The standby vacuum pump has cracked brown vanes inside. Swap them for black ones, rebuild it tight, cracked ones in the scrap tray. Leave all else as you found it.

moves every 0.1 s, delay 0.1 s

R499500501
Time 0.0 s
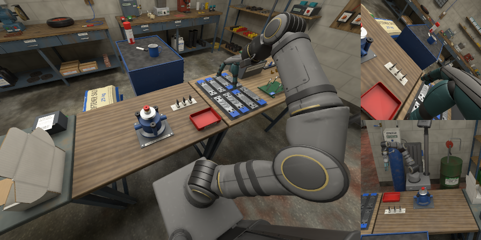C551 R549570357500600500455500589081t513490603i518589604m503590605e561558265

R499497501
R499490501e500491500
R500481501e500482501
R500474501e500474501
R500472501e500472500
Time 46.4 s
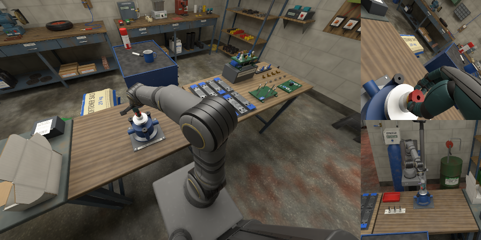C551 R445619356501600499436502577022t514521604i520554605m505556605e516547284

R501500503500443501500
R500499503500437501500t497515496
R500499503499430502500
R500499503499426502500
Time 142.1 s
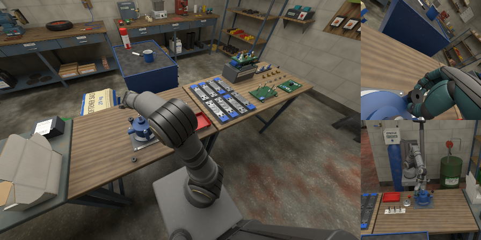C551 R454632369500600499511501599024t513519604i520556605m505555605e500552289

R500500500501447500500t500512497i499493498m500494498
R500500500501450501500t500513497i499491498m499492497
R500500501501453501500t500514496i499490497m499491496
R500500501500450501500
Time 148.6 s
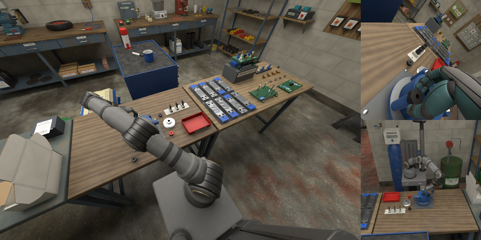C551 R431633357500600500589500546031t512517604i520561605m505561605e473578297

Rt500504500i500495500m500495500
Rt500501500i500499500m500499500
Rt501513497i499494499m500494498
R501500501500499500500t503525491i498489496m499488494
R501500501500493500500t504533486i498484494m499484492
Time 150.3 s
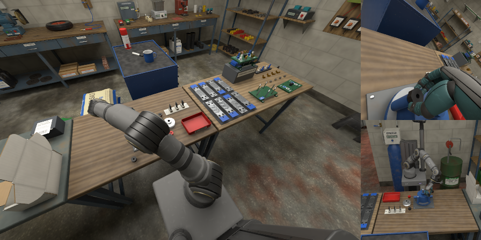C551 R431633357500600500548500588022t513521604i520556605m505555605e482564290

Rt502525491i499488496m500489495
Rt503526490i499487496m500488495
Rt503530488i498485495m500486494
R500499501500486500500t503528489i498486495m500487494
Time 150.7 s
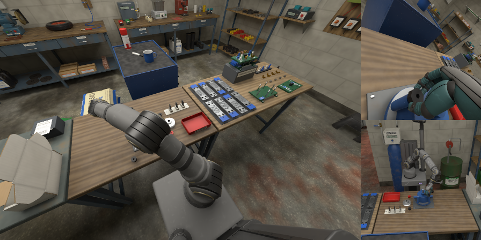C551 R431633357500600500547500588022t512521604i520556605m505555605e483563290

R500499502500464500500t502525491i498488496m500489495
R500499501500444500500t503522493i498489497m500490496
R500499501499433500500t503521493i499490497m500491496
R500500500499433500500t503520494i499491497m500492497
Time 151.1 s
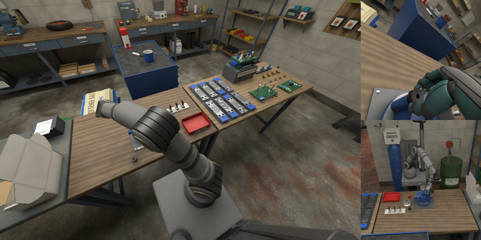C551 R431633358500600500509500600022t512521604i520556605m505555605e489558289

R500500500500436501500t502519494
R500500500500441501500t502518495
R500500501501443501500t501515496i499492498m500493498
R500500501501445501500t501516496i499491498m500492498
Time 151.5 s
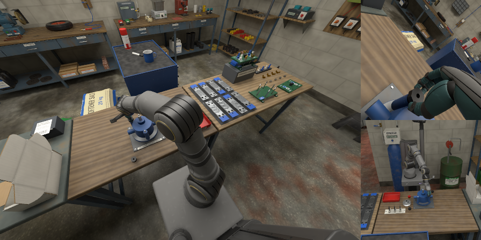C551 R431633357501600498441502581023t512521604i520556605m505556605e501552292

R500500500500442501500
R500500500500437501500
R499499500499432501500m500492497
R499498500498429502500
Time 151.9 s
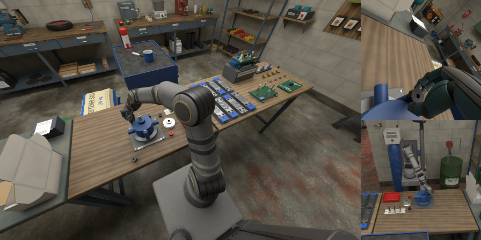C551 R431633357503600501404502528023t512521604i520556605m505556605e511555304

R500498500498427502500
R500499500498427502500
R501499500499430501500t501510498i499496499m500497499
R501500500499436500500t499501500i500499500m499500500
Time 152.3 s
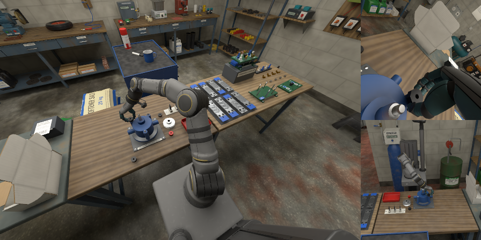C551 R430632357501600501413501450023t513520605i520555605m505555605e512569322

R501500500499441500500t499499500i500501500m500502500
R503501499499458499500t499498500i500501500m500503500
R504502499499478499500t499498499i500501499m500503500
R503501499499506499500t499497499i500502499m500503500
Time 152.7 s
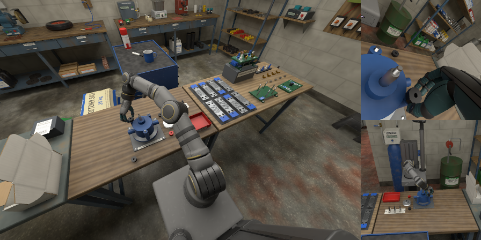C551 R431632357499600501457500410027t513518605i521559606m505557605e497587328

R502500500499531499500t500495500i500506500m500507500
R501499500500551499500t500496500i499507500m501507500
R501499500500564500500i499504500
R502500499500572500500
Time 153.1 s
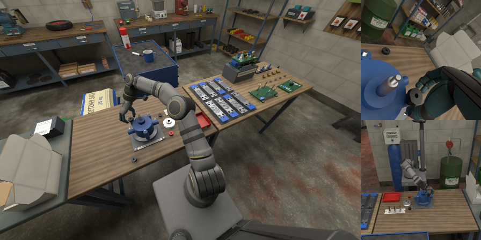C551 R430632357501600501430501429038t512514604i520564605m505564605e503581328

R502500500499575501500
R503501500499576501500t501500500
R503501501500574500500
R503501501501571500500
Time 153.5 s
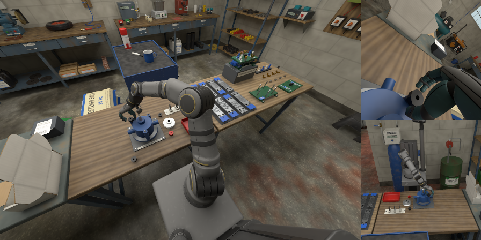C551 R430633357502600499400502503039t513513604i520565605m506565605e514562316

R501498501501566501500
R500496501501561502500
R499495501501559502500
R499495502502560501500
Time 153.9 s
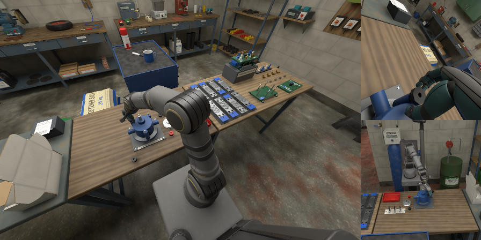C551 R431634357502600498429503570039t513513604i520565605m506565605e507553298

R499496502502563500500
R500497503503568500500
R500497503503572499500t500503500i500498500m500497500
R500497502503575498500t500505500i500496500m500495500
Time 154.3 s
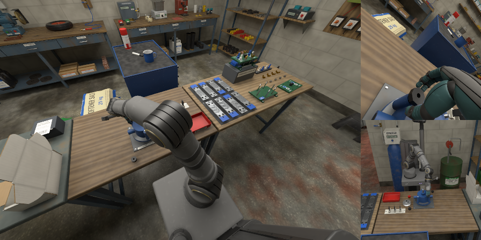C551 R431633357499600497492503600039t513513604i520565605m506565605e496554289

R500498500502571498500
R500499498502551498500t500504500i500496500m500495500
Rt500499500i500496500m500495500
Ri500496500m500495500
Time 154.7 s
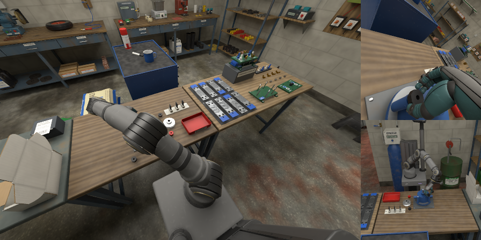C551 R431632358499600500559500581029t513518604i520560605m506559605e481565290

Ri500496500m499500500
Ri500496500m500501500
R500500500t500504500i500499500m500497499
Rt500510498i500497499m500494498
Rt501516497i499494498m500491497
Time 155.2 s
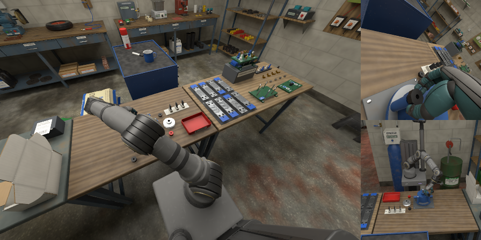C551 R431632358500600500563500578029t513516604i520557605m505558605e479567290

Rt501514496i499493498
R500500501499483500500t501514497i499492498m500491497
R500500501499460500500
R500500501499439501500
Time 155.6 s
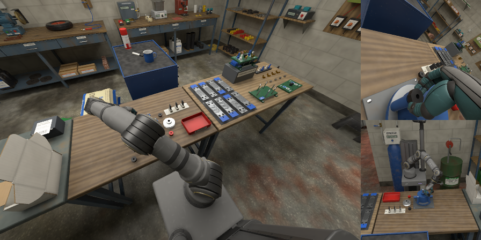C551 R431633358500600500560500580023t513521604i520557605m505557605e479567290

R500500500500429501500
R500500499500428501500
R500500499500432500500
R500500499500436500500
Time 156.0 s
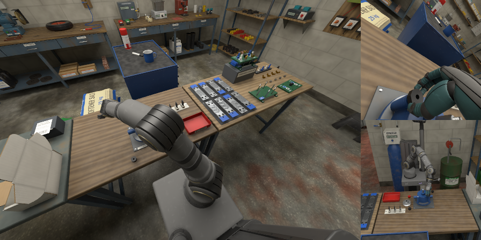C551 R431633358500600499493501600023t513520604i520556605m506556605e493555288

R500500499501440501500
R500500500501443501500
R501501500501443501500
R500500500500439501500
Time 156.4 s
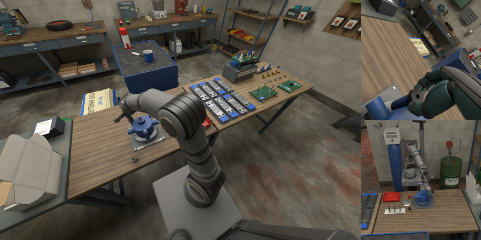C551 R431633357501600499436502577023t512521604i520556605m506556605e505552294

R500500500499434501500
R500499500498429502500
R500499500498425502500
R500499500498424502500
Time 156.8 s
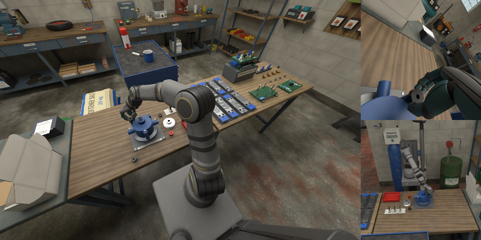C551 R431633357503600501400503509023t512521604i520556605m506556605e513558311

R501499501498426501500t502510498i499496499m500495499
R502500501498432501500t500503500i500499500m500499500
R502500501498439500500t499500500i500501500m500502500
R502501500499451500500t498499500i500502500m500503500
